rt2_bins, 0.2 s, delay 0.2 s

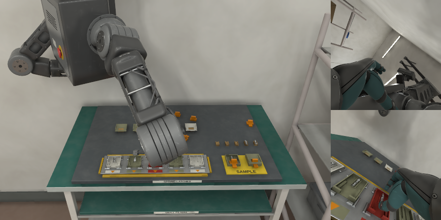R 188 -179 55, 10 18 -98, 49 85 21, 22, tips 15 21 125, 15 73 126, 6 43 74, -10 40 66. L 147 147 518, -40 -20 90, -79 57 -22, 96, tips 15 12 123, 21 -106 124, 4 -106 125, -13 -107 122. Base. Camera -232 -989 873, 42 73 -54, 87 -50 0

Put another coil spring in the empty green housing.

0 127 127 132 122 131 128 197 128 128 127 128 128 128 128 128 128 128 128 128 128 128 128 128 128 128 0 128 128 128 128 128 128 128 128 128 128 128 128 128 128 128
